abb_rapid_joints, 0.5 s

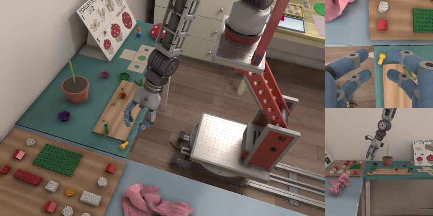R joints -62 50 111 -1 -9 60, 437 550 178, 22 41 -89, 97 -1 23, 27, tips 18 -22 147, 18 20 146, -18 20 146, -18 -20 146. Torso joints 601. Camera 236 1086 938, 13 -64 -76, -95 -29 8
MoveAbsJ [-61.6,49.9,111.3,-1.1,-8.7,60.4], vmax, fine, tool0;
g_MoveTo 26.5;
Set_thumb [18.4,-22.5,146.6];
Set_index [18.4,20.1,146.1];
Set_middle [-18.4,20.1,146.1];
Set_ring [-18.4,-20.0,146.1];
Set_torso [601.0];

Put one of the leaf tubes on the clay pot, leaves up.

MoveAbsJ [-54.2,56.6,110.5,0.0,-24.4,77.6], vmax, fine, tool0;
g_MoveTo 29.9;
Set_thumb [18.4,-22.9,146.9];
Set_index [18.4,23.1,146.8];
Set_middle [-18.4,23.1,146.8];
Set_ring [-18.4,-23.1,146.8];
